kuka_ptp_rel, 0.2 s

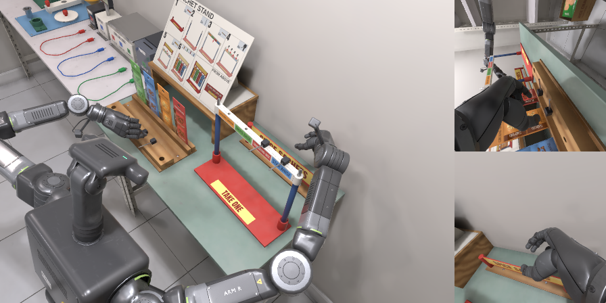R joints 119 34 -85 57 109 -53 41, 744 -148 203, 5 71 -71, 100 -8 -1, 36, tips 15 21 124, 24 72 125, 7 72 125, -10 40 66, -22 39 59. L joints 84 107 -67 123 144 -40 -121, 450 353 82, 81 -9 -57, 9 100 -3, 26, tips 15 -18 124, 15 -76 126, 6 -43 74, -10 -40 66, -22 -39 59. Torso joints 129. Base. Camera 13 -479 1003, 49 44 -75, 71 -70 5

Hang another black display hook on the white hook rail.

R: PTP_REL {A1 -0.02, A2 -0.04, A3 0.01, A4 -0.07, A5 0.02, A6 -0.01, A7 -0.04}
L: PTP_REL {A1 0.53, A2 1.44, A3 -2.56, A4 -0.55, A5 1.50, A6 -0.09, A7 -3.63}
L: GRIP(26.4)
